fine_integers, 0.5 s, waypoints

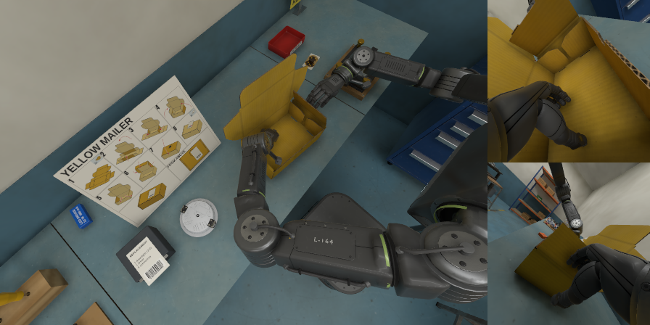R 482 -111 91, 5 50 -86, 8 86 50, 61, tips 13 4 105, 18 76 106, 3 78 105, -10 79 102, -23 80 90. L 514 103 14, 2 -1 -100, -29 96 -1, 64, tips 12 0 104, 18 -75 105, 4 -78 105, -10 -77 102, -23 -79 90. Base. Camera 287 426 800, 29 -24 -93, -69 -72 -3
48165,-11115,9067,1482,30027,8111,6055,1273,360,10510,1764,7550,10561,307,7800,10535,-1048,7935,10239,-2333,8016,8976,51353,10349,1410,-4568,30855,-140,6376,1222,-15,10393,1771,-7546,10515,360,-7755,10486,-1026,-7744,10246,-2343,-7898,9027,0,0,0

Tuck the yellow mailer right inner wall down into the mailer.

48443,-7580,8331,1294,30102,8118,6678,1269,31,10466,1762,8046,10522,309,7907,10529,-1054,7936,10243,-2329,8008,8987,51218,10431,547,-4535,30893,-160,6173,1279,-305,10494,1713,-7592,10526,347,-7758,10469,-1023,-7761,10245,-2373,-7898,9025,2,13,3
